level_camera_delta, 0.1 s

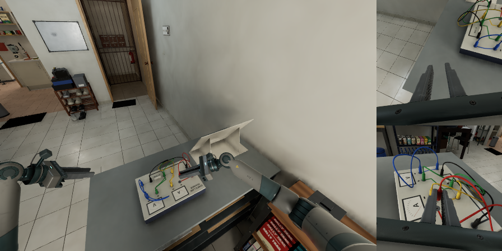R -36 648 437, -90 44 -2, -1 3 100, 11. L -476 560 389, 38 75 55, 83 0 -56, 28. Base. Camera 766, 0 59 81, 100 0 0

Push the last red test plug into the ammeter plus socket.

R499518499504501506489 L500500500500500500501 B500500500
